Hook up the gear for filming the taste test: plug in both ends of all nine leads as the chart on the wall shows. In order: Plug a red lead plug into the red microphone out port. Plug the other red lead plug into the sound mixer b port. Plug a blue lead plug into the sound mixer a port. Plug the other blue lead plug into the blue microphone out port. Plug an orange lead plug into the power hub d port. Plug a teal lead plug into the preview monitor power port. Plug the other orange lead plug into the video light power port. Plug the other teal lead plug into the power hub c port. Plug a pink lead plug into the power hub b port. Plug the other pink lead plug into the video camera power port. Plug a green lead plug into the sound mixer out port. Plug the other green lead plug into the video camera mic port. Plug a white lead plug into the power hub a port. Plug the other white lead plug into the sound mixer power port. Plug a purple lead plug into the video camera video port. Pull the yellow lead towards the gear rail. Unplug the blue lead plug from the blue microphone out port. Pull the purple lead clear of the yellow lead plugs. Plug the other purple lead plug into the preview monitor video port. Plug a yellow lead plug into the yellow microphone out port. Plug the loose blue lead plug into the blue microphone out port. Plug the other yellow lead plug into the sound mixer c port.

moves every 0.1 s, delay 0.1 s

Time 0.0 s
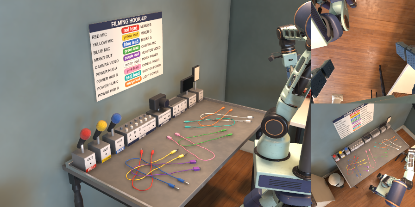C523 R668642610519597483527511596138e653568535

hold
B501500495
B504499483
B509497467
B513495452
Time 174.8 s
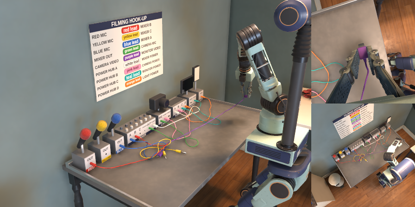C523 R634677687522593530579501439020e601572589

R500500500
hold
hold
R502499502
R504498503
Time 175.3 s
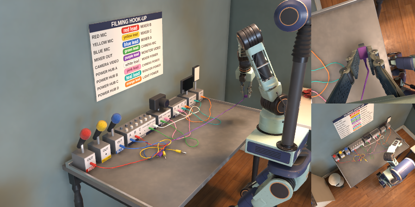C523 R634676688522593530579501439020e601572590

R505498504
R505498504
R504499504
R504499503
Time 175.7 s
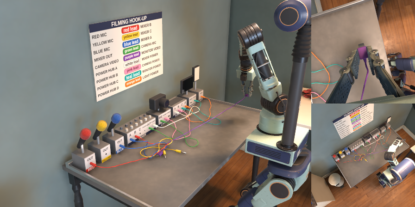C523 R636676689521593530579501439020e603571592

R505498503
R505498503
R505498504
R504498504
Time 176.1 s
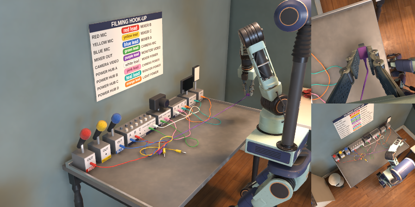C523 R638675691521593530579501439020e604571593

R504498504
R505498504
R505499504
R504499503
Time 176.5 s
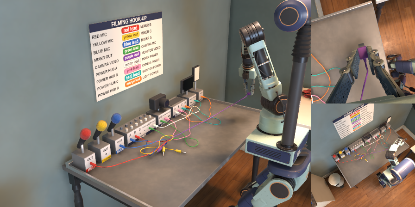C523 R640674692521593530579501439020e605570595

R504498503
R504498504
R504498504
R504498504
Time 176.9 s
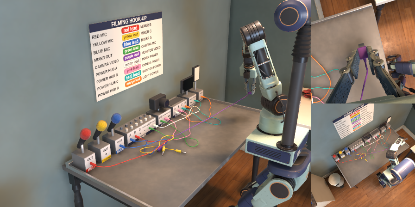C523 R642674694521593530579501439020e606570596

R505498504
R505499504
R505498504
R505498503
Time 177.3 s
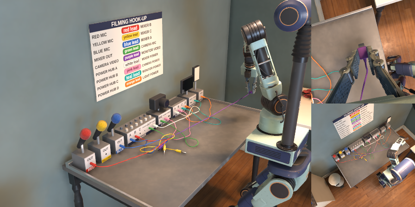C523 R644673695521593530579501439020e608569598

R504498503
R504498504
R504498504
R505499504
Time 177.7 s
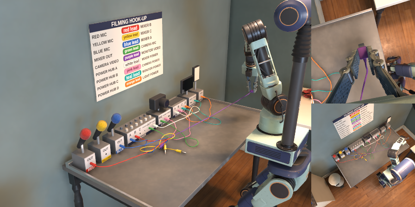C523 R645672697521593530579501439020e609569600

R504499504
R504498504
R504498503
R505498503
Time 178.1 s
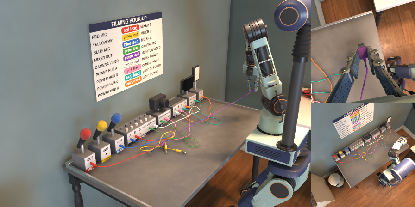C523 R647671698521593530579501439020e610568601

R505498504
R505498504
R504498504
R504498504
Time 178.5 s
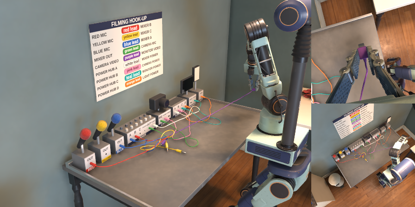C523 R649671700521593530579501439020e612568603

R505499504
R505499504e499501503
R505498504e498501503
R504498504e500500503
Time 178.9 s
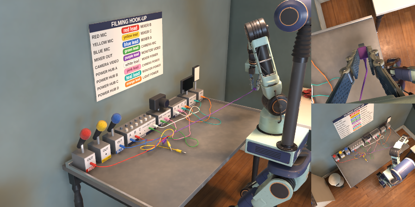C523 R651670701521593530579501439020e612568604

R504498504e502499503
R505498504
R505498504
R505498504
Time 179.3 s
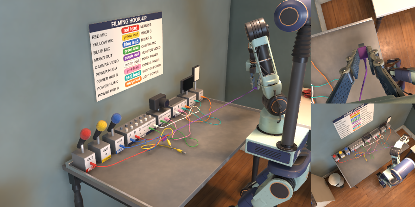C523 R653669703521593530579501439020e613568606

R504498504
R505498504
R505498504
R504499503
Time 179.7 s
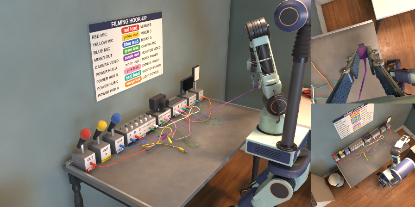C523 R654669705521593530579501439020e615567607

R503499502501500499500
hold
R500500500500500500500
hold
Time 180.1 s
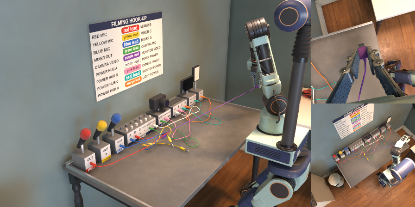C523 R655668705522593530579501439020e614568608

hold
hold
hold
hold
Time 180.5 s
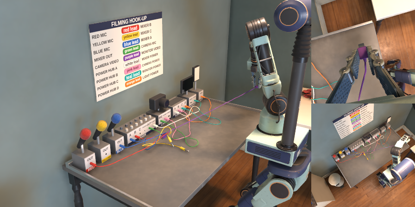C523 R655669705521593530579501439020e615567608

hold
hold
hold
hold
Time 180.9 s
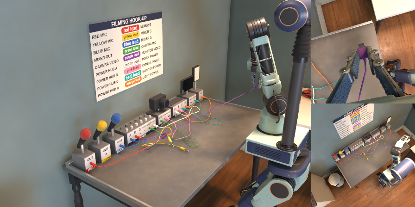C523 R655669705521593530579501439020e615567608

hold
R494502499501497499500
R486505498501494500500
R473510497503490502500
R462514497504486505500
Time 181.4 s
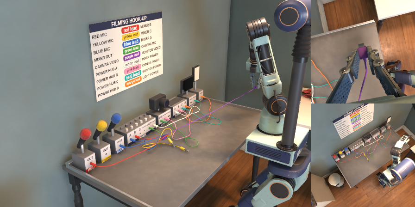C523 R650670704520593532583502444020e616567604

R454517496505484508500
R451519496506482510500
R450520496505481511500
R453519496504482510500
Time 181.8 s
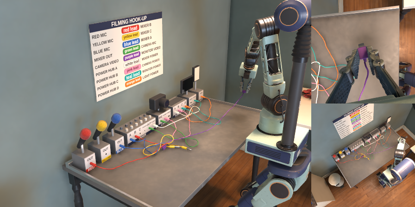C523 R630677703500590543593516467020e631563602

R458516498503484509500
R462514498502486508500
R463516498501486507500
R457517499502485505500
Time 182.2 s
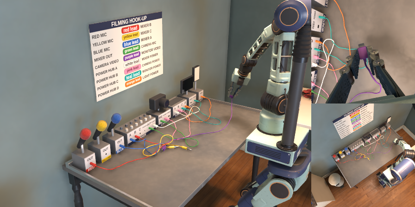C523 R613684702479587544595528490020e651564612

R450519498502483504500
R448519497501482502500
R448519497501481500500
R449518498502482498500
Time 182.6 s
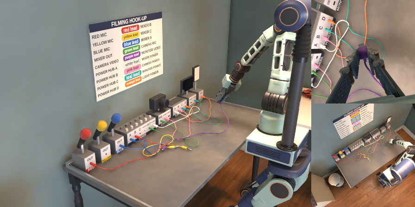C523 R592692701464585538593532515020e652569629

R450518498503483496500
R450517497504483494500
R449517497505482492500
R450517497507482492500e452511512
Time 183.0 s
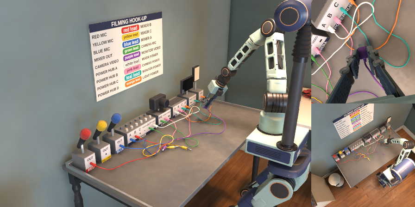C523 R570700701461587532588525540020e636574640

R451518496508483492500e449512507
R450519496509483492500
R449520497509482492500
R450521499508483493500
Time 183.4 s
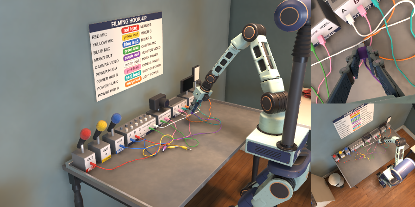C523 R548708699464588531576509565020e614581643

R453521501507485496500
R462519503505489498500
R476513506503494500500
R488507505501498501500
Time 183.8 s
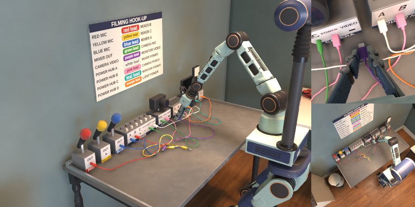C523 R529717700463588531562498579020e600590646

R496502503500499501500
R499500501
hold
hold
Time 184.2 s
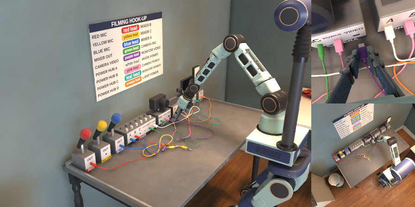C523 R527718701462587531561498579020e600591647

R499499500
R499496500500500501500
R498494500
R498494500500500501500
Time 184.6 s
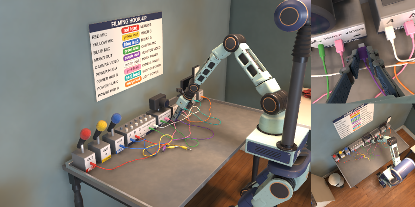C523 R527717702461587531561499579020e601590647

R498495500
R498495500500501501500
R498495500
R498495500500500501500
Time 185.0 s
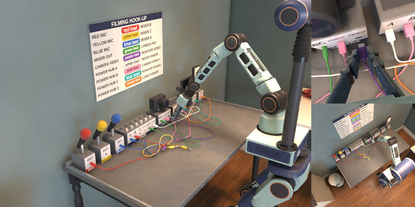C523 R526715701460586531561500579020e601589646

R497497501
R496499503
R496501503
R496500503
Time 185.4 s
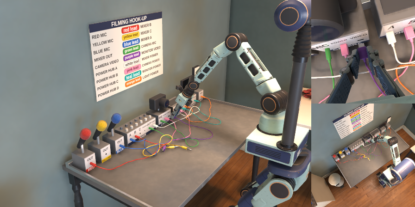C523 R525714702460586531561500579020e602590647

R496500503
R496500503
R496500503
R496499503
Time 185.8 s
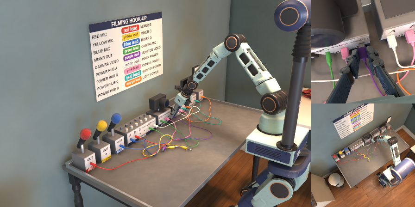C523 R523714703460586531561500579020e602591649

R495499504
R494499504
R493498505
R492498506
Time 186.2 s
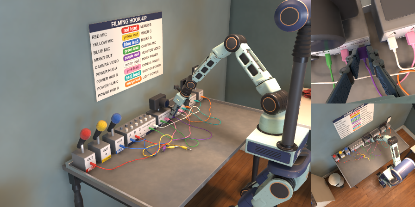C523 R522714704461587531561500579020e601592650

R491498507
R490498507
R491498506
R490498507
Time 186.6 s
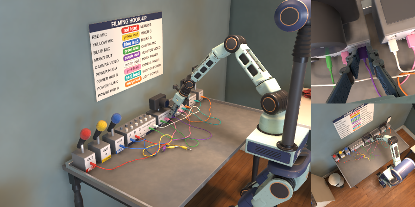C523 R521714705461587530561500579020e601593651

R491498506
R493498504
R495498503
R497499501
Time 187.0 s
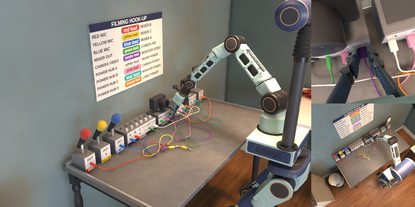C523 R521714705461587530561500579020e601593650

R499499500501500502500
R500499499
hold
hold
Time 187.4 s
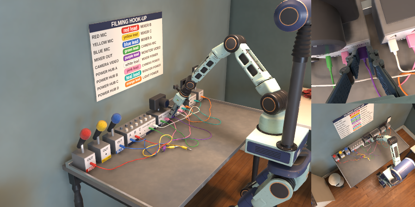C523 R521714705460586531561500579020e601592649

R500499499500500500512
hold
hold
R501500500
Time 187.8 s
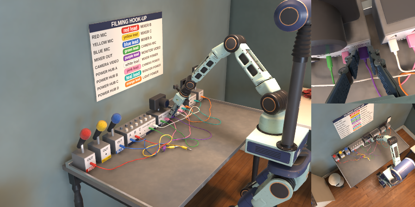C523 R521714705460586531561500579032e601592649

R501498500
R502493498
R502486491499500499500
R500478477497500497500
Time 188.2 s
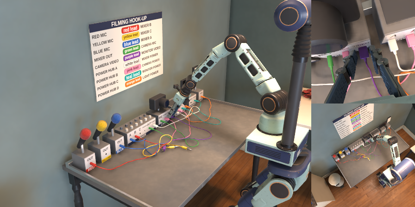C523 R522712704460586531561500579032e603590648

R497476463495500495500
R491483451494500492500
R486492444493500490500
R483496441493500490500
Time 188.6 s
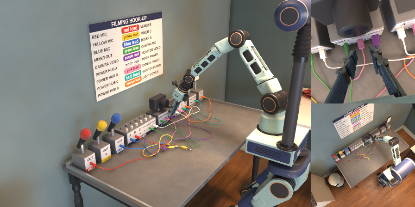C523 R520703687468591525561500579032e602584640

R483496441492500490500e484503488
R484496441492500490500e484506491
R484497442492500490500
R484496442493500491500
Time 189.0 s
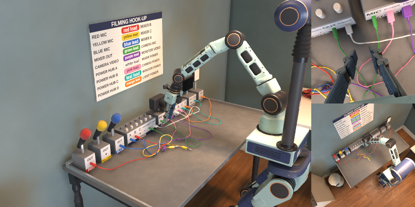C523 R512702661482597514562500579032e595586635

R484496443493499491500
R486496446493499491500
R488498454494500492500
R491498468495500495500
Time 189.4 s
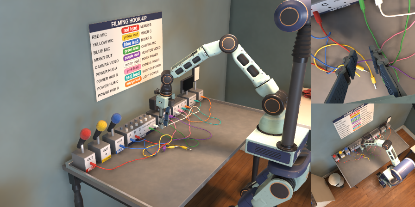C523 R506700638495600504561500579032e585591629

R494499481497500497500
R498500493
hold
hold
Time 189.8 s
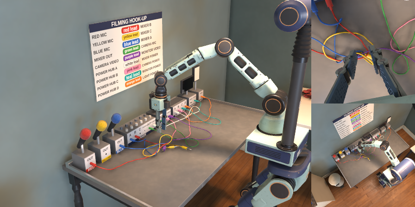C523 R504700630499600501561500579032e583592628

hold
R500500499503499503500
R500501498508498507500
R503503496517497511500
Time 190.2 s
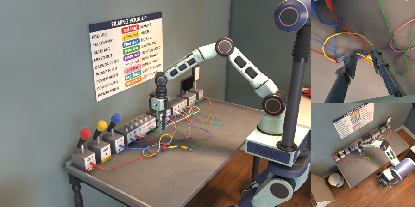C523 R504700631496600504561499579032e585589626

R504505495524495515500
R505504494523494516500e512477453
R505503495519494516500e510484458
R504504498516494515500e506490456
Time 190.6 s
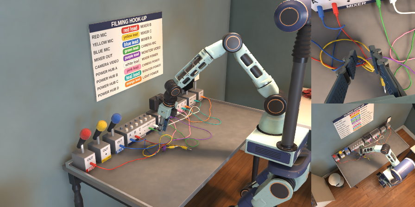C523 R505702628474591533556487581032e589580607

R503504496512494514500
R502503497506495513500
R503503499501496511500e503498478
R505504500499496510500
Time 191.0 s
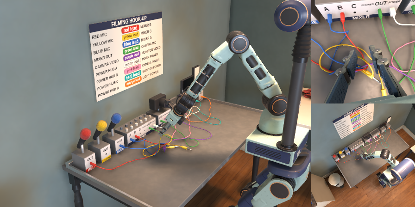C523 R507704627454579541552487584032e591578593

R505505499499496510500
R503505499499496511500
R501504498499496511500e496504530
R501504497499497511500e495506531
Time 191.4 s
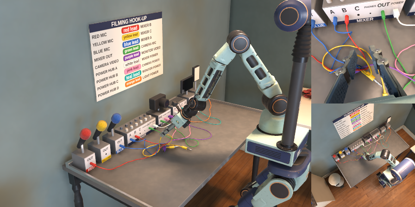C523 R509706627440571537549495587032e590579600

R501502498499498507500e496504520
hold
hold
hold
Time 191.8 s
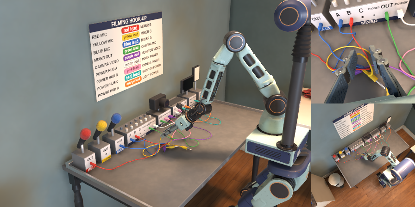C523 R509706626433566535547500588032e589580605

R502500500500499500500
R505500498500497500500e504499509
R511501496500494500500e508498517
R515502496499491499500e510498522
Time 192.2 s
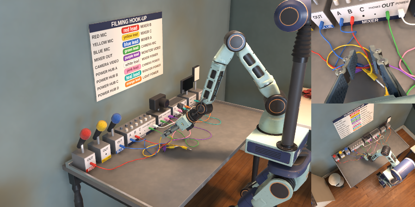C523 R511707625432566532542500591032e591580609

R516505495499488499500e509499527
R515509495499487499500e507503532
R511513496499488498500e506510543
R506514497499489498500e508518559
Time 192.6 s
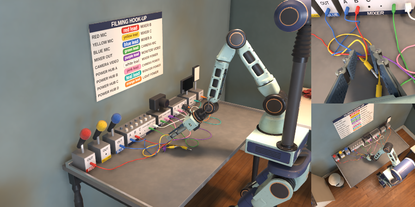C523 R518710623429568519526500597032e594581623

R502511499499491499500e510521557
R499507500499494499500e509517541
R499504499e505510522
Re501505509
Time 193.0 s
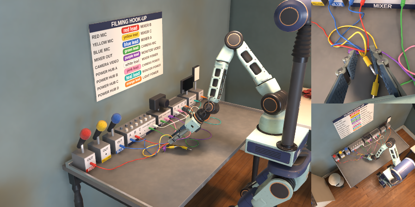C523 R518714622429569512517500599032e597588640

hold
hold
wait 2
R500500500500499500468
hold
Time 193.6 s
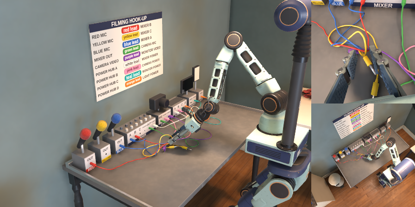C523 R518714622429569512517500599032e598588641

hold
hold
hold
hold
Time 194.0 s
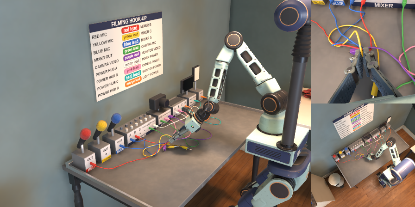C523 R518714622429569512516500599003e598588641

hold
hold
hold
R502499501500501499500
